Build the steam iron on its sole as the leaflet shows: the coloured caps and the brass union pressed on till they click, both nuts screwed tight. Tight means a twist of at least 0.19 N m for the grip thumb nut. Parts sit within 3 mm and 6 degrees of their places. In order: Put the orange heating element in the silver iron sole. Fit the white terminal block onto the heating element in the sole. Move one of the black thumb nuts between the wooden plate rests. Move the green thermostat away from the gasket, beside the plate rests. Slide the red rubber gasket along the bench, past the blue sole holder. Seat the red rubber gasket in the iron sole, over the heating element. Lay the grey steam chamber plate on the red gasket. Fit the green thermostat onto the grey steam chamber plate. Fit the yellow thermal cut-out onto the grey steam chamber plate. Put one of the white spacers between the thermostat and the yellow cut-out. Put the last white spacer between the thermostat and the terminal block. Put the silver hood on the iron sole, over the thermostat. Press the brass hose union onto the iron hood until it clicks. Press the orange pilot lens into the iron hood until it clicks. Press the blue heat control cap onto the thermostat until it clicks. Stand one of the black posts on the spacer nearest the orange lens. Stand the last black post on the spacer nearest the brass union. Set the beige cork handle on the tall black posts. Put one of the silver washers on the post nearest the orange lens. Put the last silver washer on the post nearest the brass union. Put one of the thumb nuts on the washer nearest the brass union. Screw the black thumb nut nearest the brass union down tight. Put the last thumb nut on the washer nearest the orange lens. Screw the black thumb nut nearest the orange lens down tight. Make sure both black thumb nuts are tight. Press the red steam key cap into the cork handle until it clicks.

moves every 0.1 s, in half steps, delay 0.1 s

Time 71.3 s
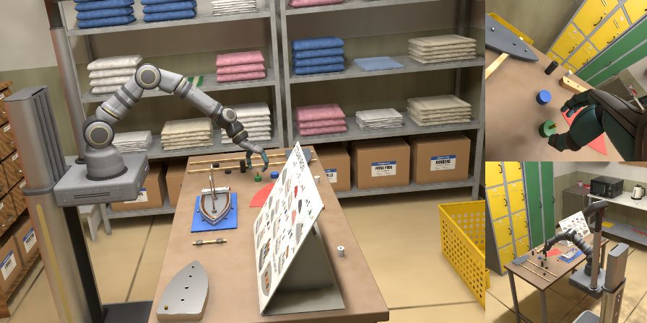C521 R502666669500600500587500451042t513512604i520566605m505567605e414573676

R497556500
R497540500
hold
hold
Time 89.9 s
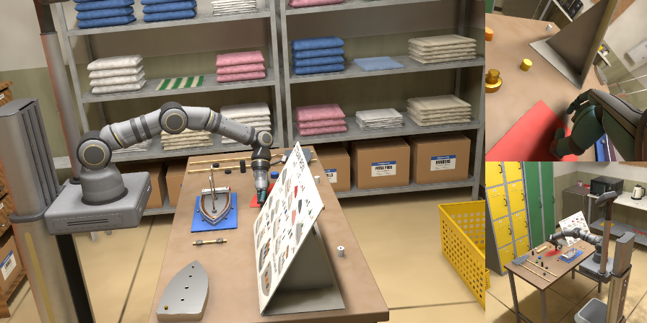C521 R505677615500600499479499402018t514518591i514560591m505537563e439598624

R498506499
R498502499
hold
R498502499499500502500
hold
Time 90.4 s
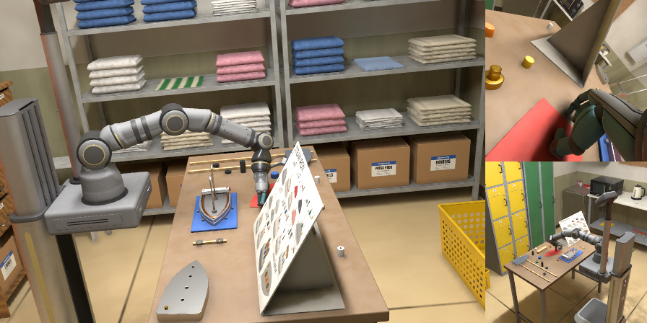C521 R505679615500600499479499402018t514518590i514560591m505537563e439599624

hold
Rt500501500
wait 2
R500504497t500505500i500495500
hold
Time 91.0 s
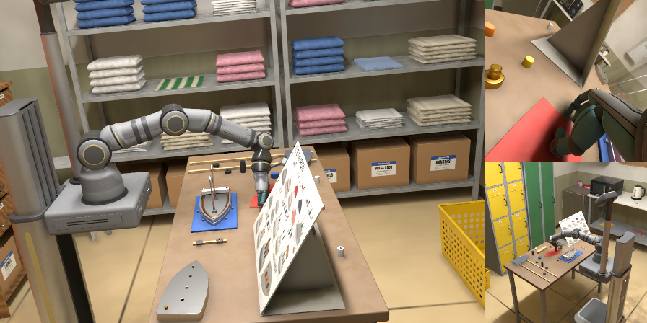C521 R505679615500600498479498402018t514518590i514560591m505537563e439600624

hold
Rt500499500i500499500
Rt500501500i500499499m500500499
Rt500502500i500498499m500500497
R500502497t500503500
Rt500503500i500498500m500500497
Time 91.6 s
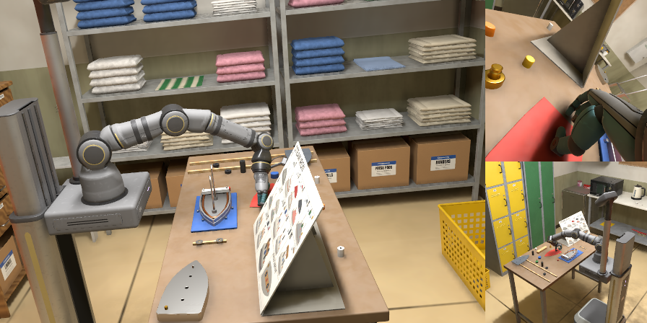C521 R505679615500600498479498402013t514520590i515555591m505537561e439600624

Ri500498500m500500497
Rt500502500i500498500
Rt500502500i500498500m500500498
Rt500502500i500498500m500500498
hold
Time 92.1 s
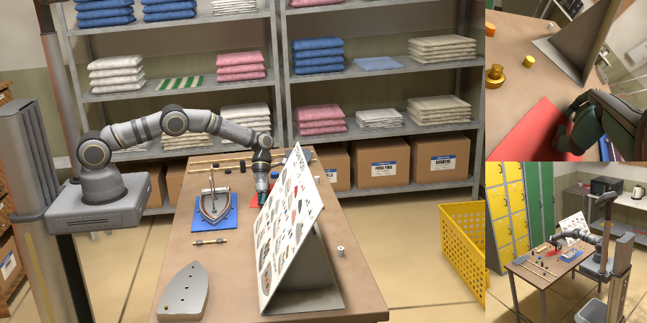C521 R505679615500600498479498402009t514523590i515553591m505537557e439600624

hold
R498502514500490500500
R497504531500480500500
R496504557500466500500
R495504577500458500500
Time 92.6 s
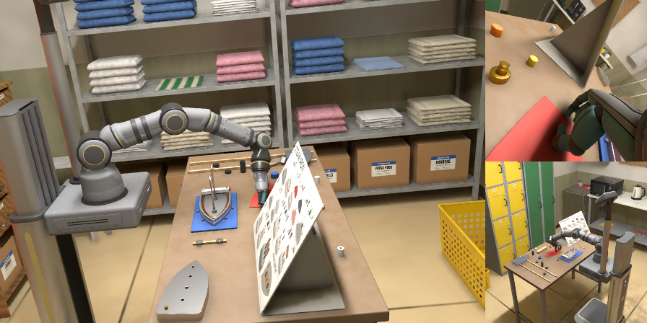C521 R505679617500600498485498401009t514524590i515554591m505537556e439599625

R494504590502452501500
R495504593502450501500
R495502585502450501500
R498502577500448500500
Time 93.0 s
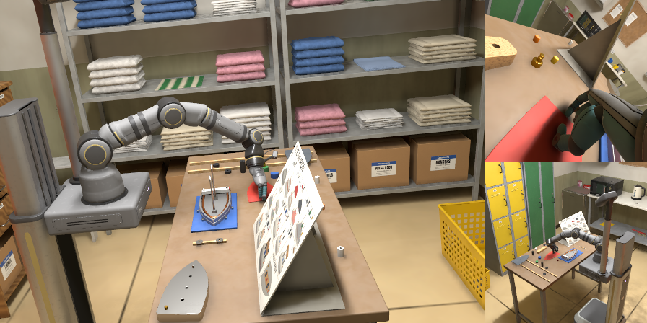C521 R505679628500600498507498400009t514524590i515554591m505537556e436595629

R498502567500448500500
R499504560502448501500e481476523
R499502554502448501500e482474518
R497502550502448501500
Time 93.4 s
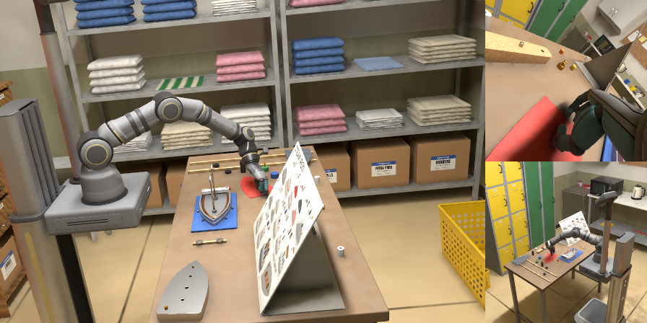C521 R505679640501600498537498407009t514524590i515554591m505537556e434591633

R495502549503448500500
R495504546501448498500
R494504547500448500500
R493502552500448500500
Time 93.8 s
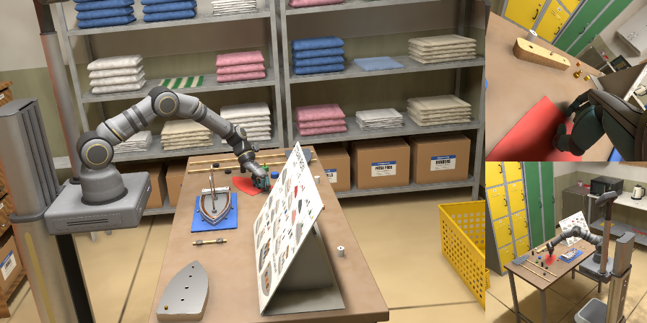C521 R504679647501600498561498421009t514524590i515554591m505537556e431587635

R490502555502446501500
R487502555502446501500
R485502555502446501500
R482504555502448501500
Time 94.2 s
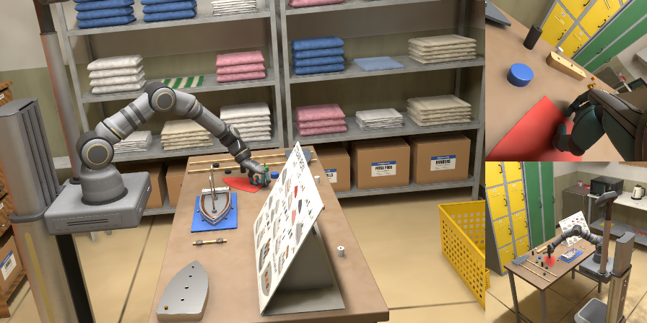C521 R503679655502600499581498442009t514524590i515554591m505537556e429583635

R475502560500448500500
R467502561500448500500
R452502554500452500500
R441502542502458501500
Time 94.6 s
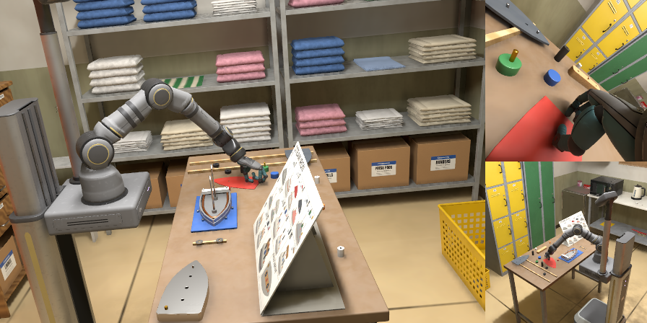C521 R499679664502600499594498466009t514524590i515554591m505537556e426580636

R426502531502462501500e461464514
R418502525502466501500
R411502521502466501500
R409502517500466503500
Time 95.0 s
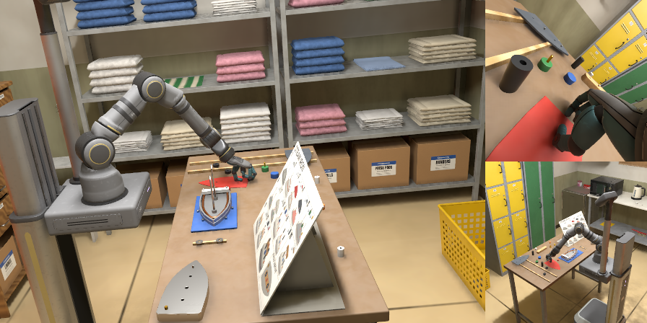C521 R488679670502600500599498486009t514524590i515554591m505537556e421574638

R407502510499462502500
R410502504499460502500
R414504503499456502500
R419504502500454503500
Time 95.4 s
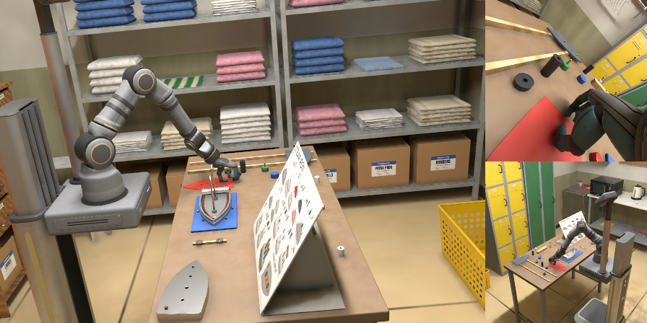C521 R474679672503600500600497507009t514524590i515554591m505537556e414568638

R430502506500452503500
R439502513502450501500
R449502520502448501500
R457502526502448501500i501496499
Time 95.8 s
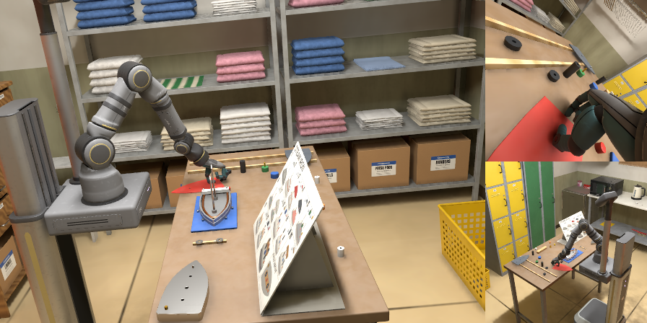C521 R463679673502600500595498532009t514524590i515554591m505537556e412564634

R463502529500448503500
R465502528500448500500
R465502525500448500500
R465502523500448500500
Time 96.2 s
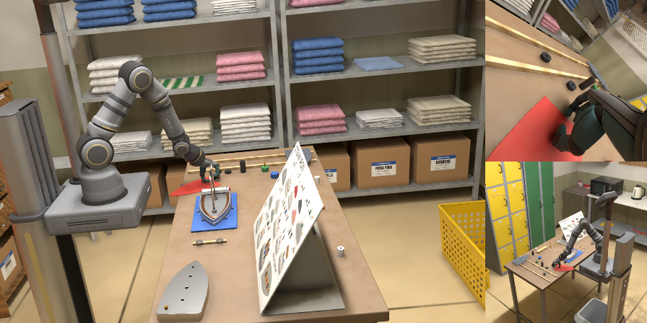C521 R458679677502600501584498554009t514524590i515554591m505537556e414564629

R463502521502448501500
R462502520502448501500
R462502517502448501500
R461502514500450500500
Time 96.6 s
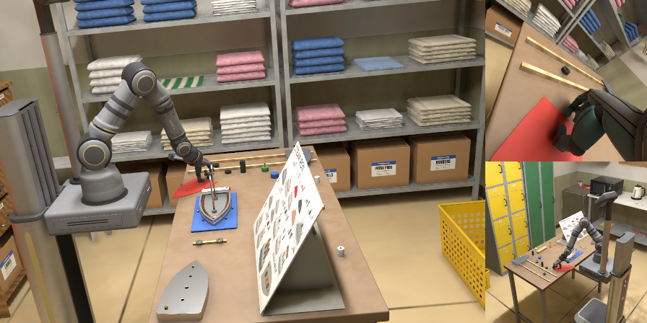C521 R451679681501600501563498578007t513524590i515552591m505537556e418565624

R472500511500464500500t501502500i500498500
Ri500499500
R493500502t502502500
Rt501501500i499501500
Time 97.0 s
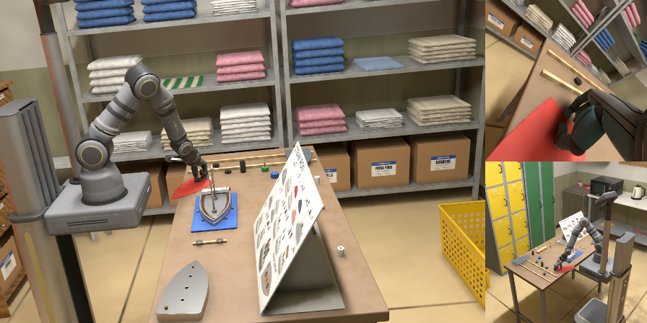C521 R447679682501600501547498588004t514526589i516549590m505537556e421566619

Rm500500501
Rt500500501i499502501m500500502
hold
R498500499500496500500t500499501m500500503
R487502502500484500500i500502501
R475502505500468500500m500500502
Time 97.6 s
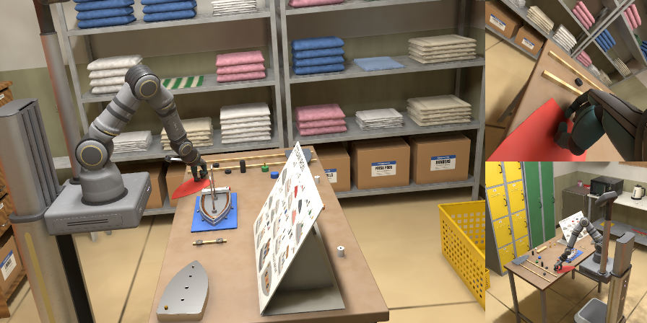C521 R447679682501600502546498589004t514527590i515551591m505537558e421566618

R462502504500456500500m500500502
R456502505500450500500
R455502504502450501500
R456502502502452501500
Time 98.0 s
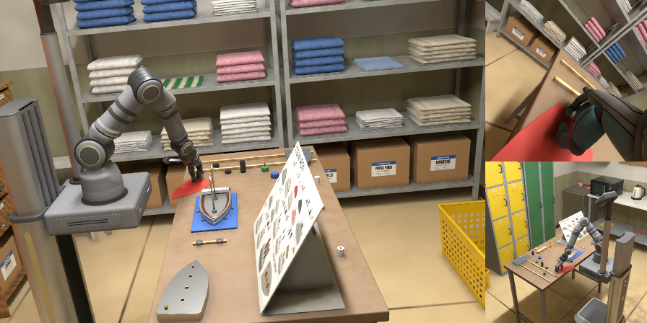C521 R442679683501600501528498596004t514527590i515552591m505536560e424569613

R463502500500460500500
R472502499500470500500i500498501
R482502500500482500500
hold
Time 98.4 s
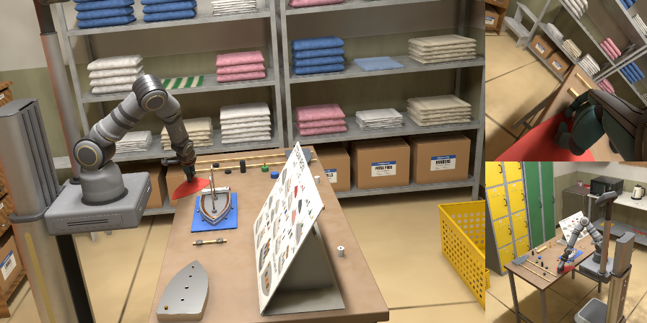C521 R436679684501600502506498600005t514527590i515552591m505536561e428573606

Rm500500501
hold
hold
R498492499500502500500
R504482498500508500500t501498500i500502500
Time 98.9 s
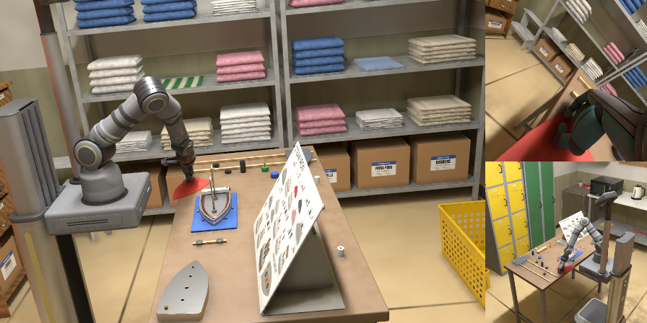C521 R435679684500600502502498600005t514526590i515551591m505536561e428574605

R516478500500520500500t500494501i499507500
R530482499500532500500t500492501i499510500m500500501
R537490500500542500500i499508500
R540492500500544500500t499497500
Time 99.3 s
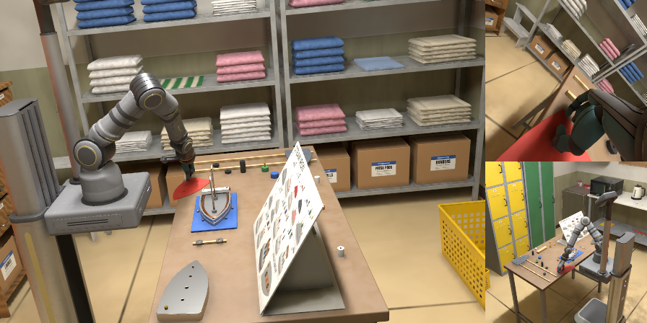C521 R437676684500600502510498599013t514521591i515556592m505536562e426570607

R537494500500544500500
R535494499500542500500
R530496499500536500500
R524496499500526500500
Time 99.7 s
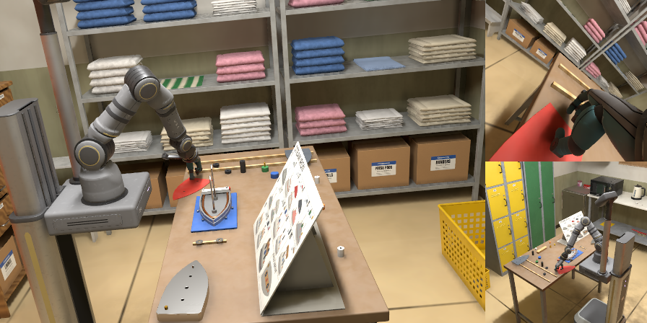C521 R442676684500600502531499595018t514518591i514561591m505536562e421566614

R516496500501516498500
hold
hold
hold
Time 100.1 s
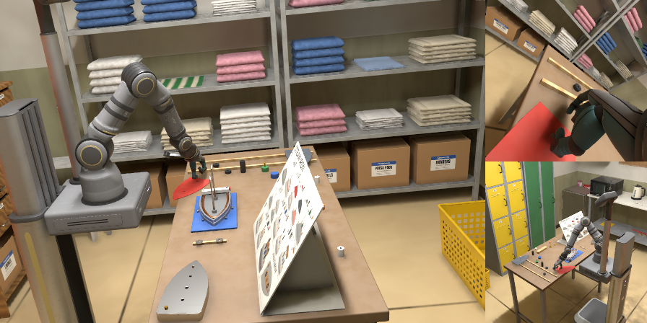C521 R446675684500600502545498589018t514518591i514561591m505536562e419564618

hold
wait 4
R503508497
R503518497
R503522497
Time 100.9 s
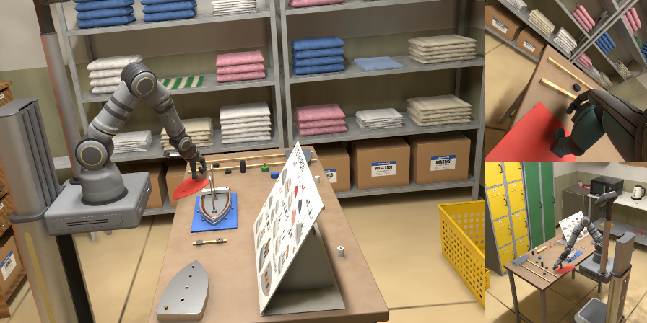C521 R446675684501600502545498589018t514518591i514561591m505536562e419564618

R501522498
R501514498
R501508498
hold
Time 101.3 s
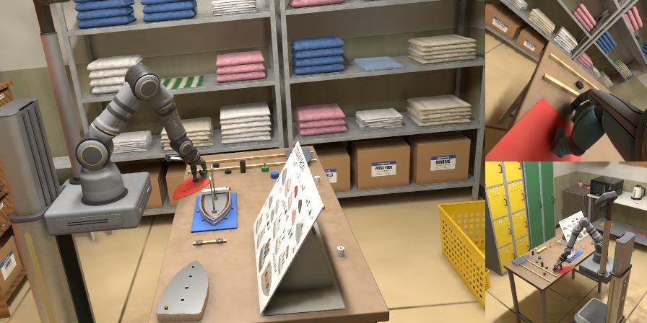C521 R446679684501600502545498589018t513518591i514561591m505536562e421566619

Rt501503500i500497500
Rt501505500i500495500
hold
Ri501495500
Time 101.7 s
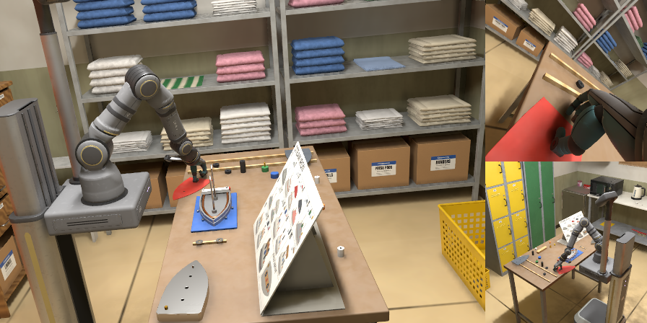C521 R446679684501600502545498589015t514519590i514558591m505536562e421566619

Rt500501500i500499499
Rt500502500i500498499m500500498
Rt500502500i500498499m500500497
hold
Rt500502500i500498500m500500497
Rt500502500i500498500m500500497
Rt500502500i500498500
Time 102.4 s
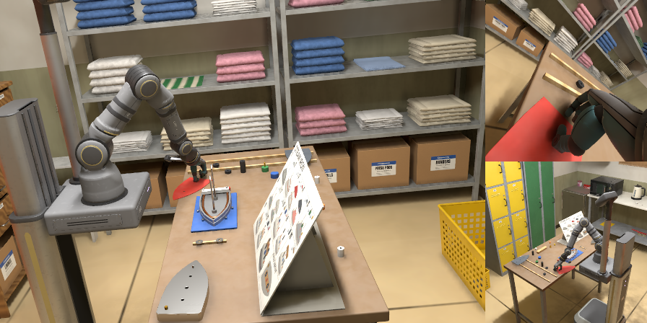C521 R446679684501600502545498589009t514523590i515553591m505536559e421566619

Rt500502500i500498500m500500498
Rt501502500i500498500m500501498
Rt501502500
Ri500502501m500500505
Rt500501501i499503501m500500505
Rm500500505
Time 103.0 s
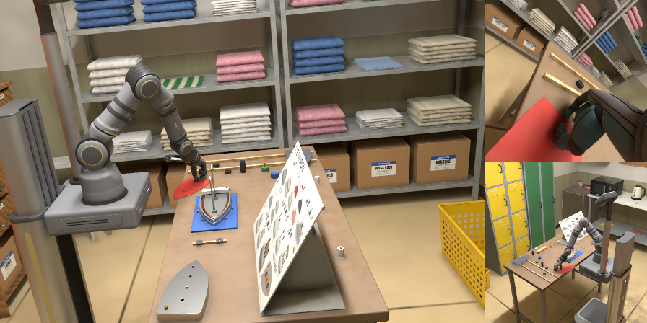C521 R446679684501600502545498589005t514526589i515550591m505537556e421567619

Rt501500502i500501500m500500503
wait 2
R498504499
R498504499501500498500t500493503i499506500
Rt500490502i499508500
